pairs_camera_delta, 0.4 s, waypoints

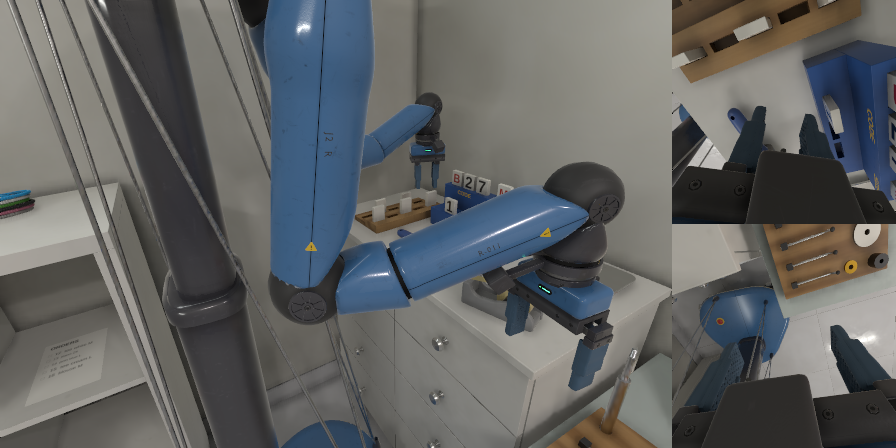R 286 171 483, 7 90 42, 34 37 -86, 94. L 273 -123 1071, 8 90 42, 99 -5 -9, 38. Base. Camera 512, -7 -90 -42

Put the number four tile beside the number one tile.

R: position x=+0 y=+0 z=+0 | L: position x=-71 y=+16 z=+24 rotation rx=+2.3 ry=+27.0 rz=+13.3 | base forward=+0 left=+0 turn_left=+0.0
